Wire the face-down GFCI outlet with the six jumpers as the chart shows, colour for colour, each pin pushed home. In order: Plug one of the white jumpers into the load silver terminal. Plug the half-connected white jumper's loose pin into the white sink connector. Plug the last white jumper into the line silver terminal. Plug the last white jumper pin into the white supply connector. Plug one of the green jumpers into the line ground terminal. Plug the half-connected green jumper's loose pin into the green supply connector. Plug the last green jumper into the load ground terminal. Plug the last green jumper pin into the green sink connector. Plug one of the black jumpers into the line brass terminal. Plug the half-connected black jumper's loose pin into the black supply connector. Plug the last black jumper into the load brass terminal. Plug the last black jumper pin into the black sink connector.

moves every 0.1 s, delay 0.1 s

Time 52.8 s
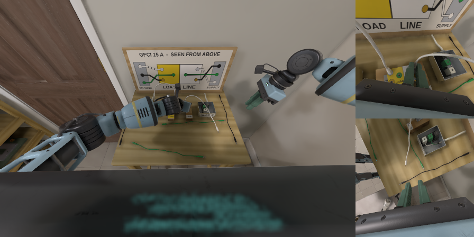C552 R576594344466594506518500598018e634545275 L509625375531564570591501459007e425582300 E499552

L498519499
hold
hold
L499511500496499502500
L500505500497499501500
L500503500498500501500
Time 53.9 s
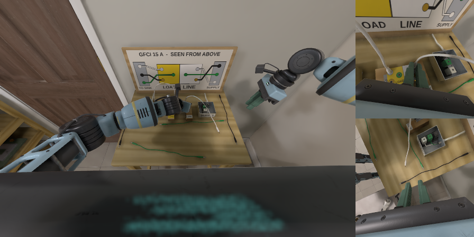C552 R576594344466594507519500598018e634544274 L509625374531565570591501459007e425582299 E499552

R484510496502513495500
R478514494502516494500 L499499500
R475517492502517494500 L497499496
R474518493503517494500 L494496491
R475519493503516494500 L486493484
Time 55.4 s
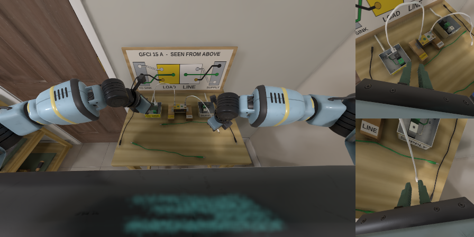C552 R548622335516595528583472548018e612555297 L468606351540580545568507427018e382561286 E499552

L451484486493518508500
R500501500500500500500 L452483487493517507500
L452484488494516507500
L455485490494517508500
L462488492494517508500
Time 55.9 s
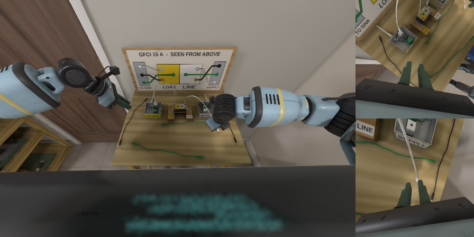C552 R548623335518594528584471545018e610556298 L441597343539590522541505409018e369551274 E499552

L473491495494514506500
L484495497496510505500
L493498498498505503500
L498499500499501501500
hold
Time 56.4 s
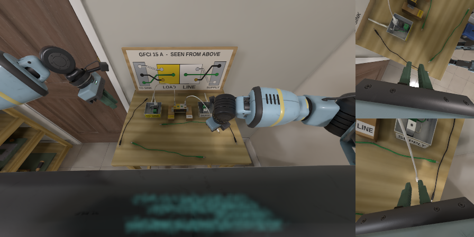C552 R548623335517595528584471546018e610556298 L431594341534594508523500403018e368548273 E499552

hold
R506508499501500501500
R512516498502501502500
R512520500503501503500
R507517505503501503500
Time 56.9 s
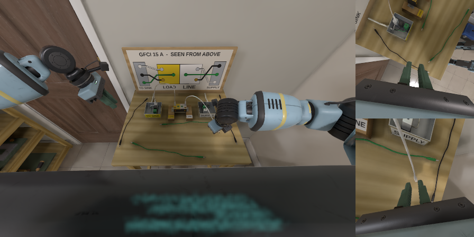C552 R551628335516594529585472544018e613558296 L431594341533594508523500403018e369548274 E499552

R503513506
R500507505
R499503503
hold
hold
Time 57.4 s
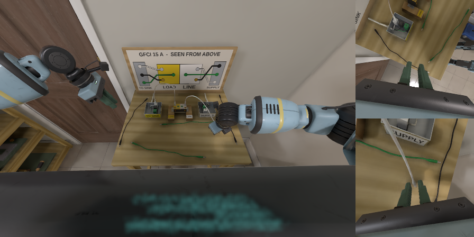C552 R552632338514594531586473543018e614560294 L431594341533594508523500403018e369548274 E499552

hold
R500500500500500500482
hold
hold
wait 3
R500493500503498504500
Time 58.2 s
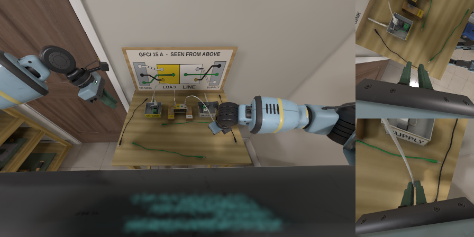C552 R552632338514594531586473543007e614560294 L431594341533594508523500403018e369548274 E499552

R500484502506496508500
R499472507509495512500e522487483
R496465512510494514500e523485481
R493465520511494515500e519488483
R491471528511494515500 Le500496500
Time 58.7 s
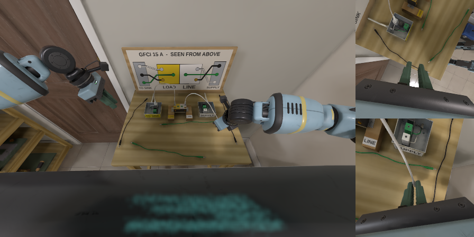C552 R551621340496590542586482547007e623556287 L431594341534594508523500403018e368548273 E499552

R489478534511494515500 L500501500
R487483538511494515500
R484491537511493515500
R481496535511494514500
R482502529510495512500
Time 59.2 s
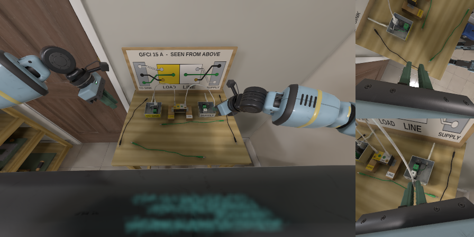C552 R543610360464573558583497556007e625557285 L431594341533594508523500403018e368547273 E499552

R485506521508496509500
R491508512504498505500
R496508506
hold
hold
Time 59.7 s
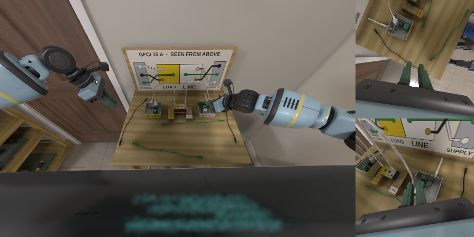C552 R538612368453563562580501559007e622561286 L431594341533594508523500403018e368547273 E499552

hold
R500507499
R501513498
R501515498
R501512499
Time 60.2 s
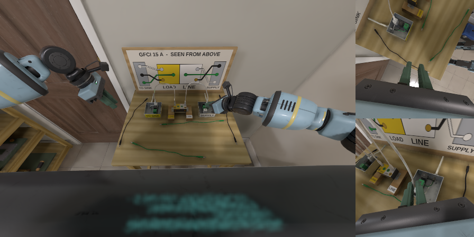C552 R538615367453563562580501559007e622563286 L431594341533594508523500403018e368547273 E499552

R500510499
R500507500
R500505500
R500504500
R500503499499500499500
